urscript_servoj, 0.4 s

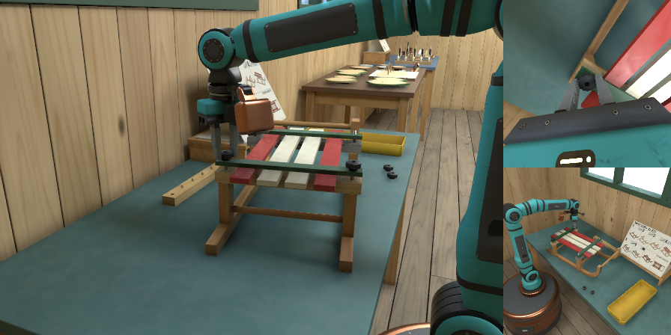R joints 7 -5 108 0 77 -145, 594 -63 196, 0 0 -100, -66 -75 0, 31. Camera 275 813 482, 27 -91 -33, -96 -28 0
servoj([0.1180, -0.0938, 1.8820, 0.0011, 1.3525, -2.5364])
rq_move(184)

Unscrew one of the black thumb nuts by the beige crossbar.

servoj([0.1173, -0.0938, 1.8768, 0.0003, 1.3592, -2.8510])
rq_move(255)
